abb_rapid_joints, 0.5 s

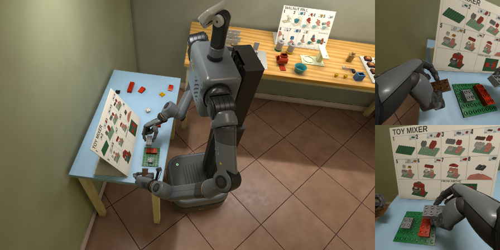R joints -17 28 -57 110 -39 -44 117, 357 1 83, 18 60 -78, 91 -41 -10, 13, tips 16 27 123, 25 68 125, 6 45 64, -14 43 56. L joints -2 59 -50 86 -31 21 129, 407 203 46, -17 -73 -67, -99 10 14, 14, tips 17 -24 108, 26 -65 110, 6 -45 64, -14 -43 57. Torso joints 758. Base. Camera 399 868 1328, -18 -59 -79, -98 20 7
T_ROB_R: MoveAbsJ [-16.9,28.2,-57.3,109.7,-38.6,-44.3,116.6], vmax, fine, tool0;
T_ROB_R: g_MoveTo 13.3;
T_ROB_R: Set_thumb [16.4,26.5,123.3];
T_ROB_R: Set_index [25.4,68.0,124.6];
T_ROB_R: Set_middle [5.6,44.7,63.6];
T_ROB_R: Set_ring [-13.5,42.7,56.5];
T_ROB_L: MoveAbsJ [-1.8,58.9,-49.9,85.7,-30.5,21.2,129.3], vmax, fine, tool0;
T_ROB_L: g_MoveTo 14.2;
T_ROB_L: Set_thumb [17.2,-24.2,108.5];
T_ROB_L: Set_index [25.6,-65.4,110.0];
T_ROB_L: Set_middle [5.6,-44.5,64.2];
T_ROB_L: Set_ring [-13.5,-42.7,57.2];
Set_torso [758.0];
Set_base [0.0,0.0,0.0];

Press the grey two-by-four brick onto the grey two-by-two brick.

T_ROB_R: MoveAbsJ [-11.3,13.3,-62.9,95.4,-44.7,-46.7,118.2], vmax, fine, tool0;
T_ROB_R: g_MoveTo 0.2;
T_ROB_R: Set_thumb [19.1,41.4,119.4];
T_ROB_R: Set_index [24.5,52.3,119.8];
T_ROB_R: Set_middle [5.6,44.7,63.5];
T_ROB_R: Set_ring [-13.4,42.7,56.4];
T_ROB_L: MoveAbsJ [-1.8,58.8,-49.9,85.7,-30.5,21.2,129.3], vmax, fine, tool0;
T_ROB_L: g_MoveTo 0.2;
T_ROB_L: Set_thumb [18.2,-27.5,106.2];
T_ROB_L: Set_index [24.7,-58.9,107.1];
T_ROB_L: Set_middle [5.6,-44.5,64.3];
T_ROB_L: Set_ring [-13.5,-43.0,56.5];
